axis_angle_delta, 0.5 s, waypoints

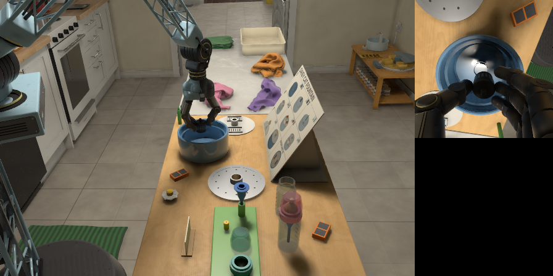R 691 -5 134, -1 0 -100, -97 24 1, 37, tips 0 -31 176, 30 26 178, 0 29 178, -30 26 178. Base. Camera 316 -1201 804, 27 82 -51, 94 -34 -5

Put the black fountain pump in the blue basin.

position: 0.8 0.8 -5.0; rotation: -0.24 0.74 -0.63 0.3; gripper: 2.2; thumb: 0.0 0.4 -0.1; index: 0.0 0.0 0.0; middle: 0.0 -0.3 -0.1; ring: 0.0 0.0 0.0
base: 0.0 0.0 0.0
